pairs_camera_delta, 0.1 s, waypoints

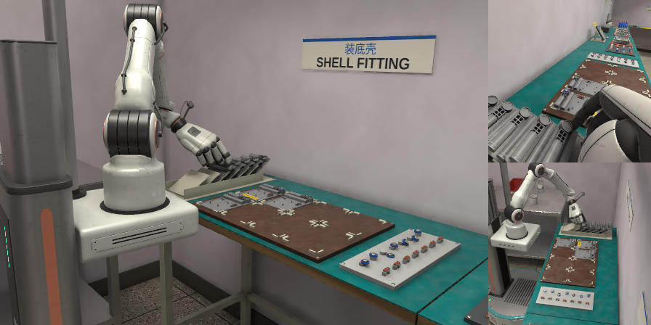R -98 8 1631, 36 77 53, 73 12 -67, 60, tips 21 11 176, 21 123 178, 9 62 98, -14 58 88, -30 57 79. Base. Camera 456, 2 -97 -23

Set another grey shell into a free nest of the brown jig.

position x=+17 y=-19 z=+10 rotation rx=-0.4 ry=-0.1 rz=+0.1 grip=-14 thumb thumb_x=+0 thumb_y=+15 thumb_z=-1 index index_x=+1 index_y=-13 index_z=+0 middle middle_x=+0 middle_y=+0 middle_z=-3 ring ring_x=+0 ring_y=+1 ring_z=-3 little little_x=+0 little_y=+1 little_z=-2 | base forward=+0 left=+0 turn_left=+0.0
